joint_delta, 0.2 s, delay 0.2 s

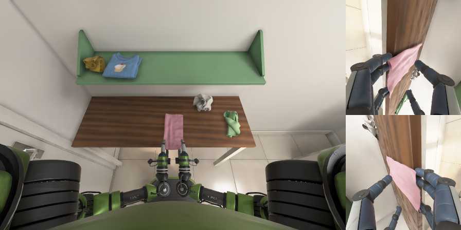R joints -74 -28 99 -107 -79 -64, 358 -55 828, 88 4 -47, -47 6 -88, 47, tips 0 -33 146, 12 32 147, -12 31 147. L joints -75 -28 99 -106 -80 -64, 355 50 827, 88 -5 -47, 47 6 88, 47, tips 0 32 146, 12 -32 146, -12 -32 147. Torso joints 623. Base. Camera 99 0 1614, 52 0 -85, 0 -100 0

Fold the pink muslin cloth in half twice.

R493503490501491505484t500510500i500491500m500492500 L494502492501492504486t500491500i500508500m500508500 B500500500
